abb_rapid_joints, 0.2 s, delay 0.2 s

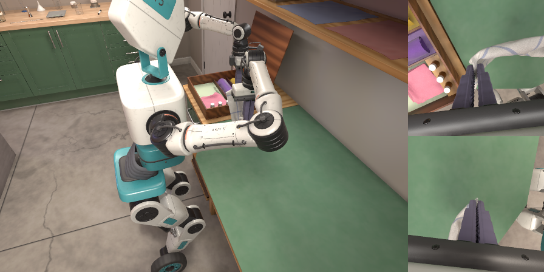R joints 117 40 -90 111 -64 99 -8, 378 -150 214, 1 0 -100, -99 17 -1, 2. L joints 127 25 -111 89 127 -84 39, 455 91 213, -3 -8 -100, -30 -95 9, 7. Torso joints 279. Base. Camera -36 -818 812, 25 71 -66, 94 -34 -1
T_ROB_R: MoveAbsJ [117.1,40.5,-89.6,111.1,-64.5,98.8,-7.6], vmax, fine, tool0;
T_ROB_R: g_MoveTo 2.5;
T_ROB_L: MoveAbsJ [127.2,25.1,-111.2,89.3,127.1,-84.4,39.1], vmax, fine, tool0;
T_ROB_L: g_MoveTo 7.3;
Set_torso [279.2];
Set_base [0.0,0.0,0.0];

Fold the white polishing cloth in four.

T_ROB_R: MoveAbsJ [117.5,40.7,-90.1,119.3,-62.8,94.9,8.4], vmax, fine, tool0;
T_ROB_R: g_MoveTo 1.6;
T_ROB_L: MoveAbsJ [125.4,26.1,-111.5,91.4,125.6,-83.4,31.4], vmax, fine, tool0;
T_ROB_L: g_MoveTo 4.9;
Set_torso [278.2];
Set_base [0.0,-0.1,0.0];
